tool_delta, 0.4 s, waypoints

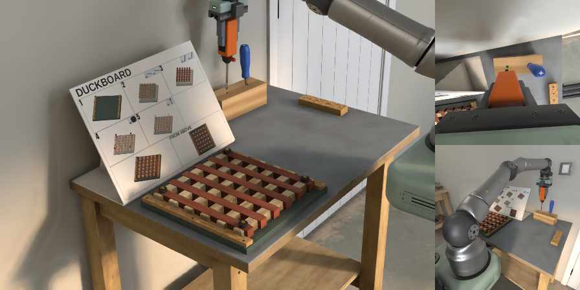R 6 659 1914, -5 100 4, 71 1 70, 42. Base. Camera 897, -2 46 89, 100 4 0

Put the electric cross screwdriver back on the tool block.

R501498506500500500490
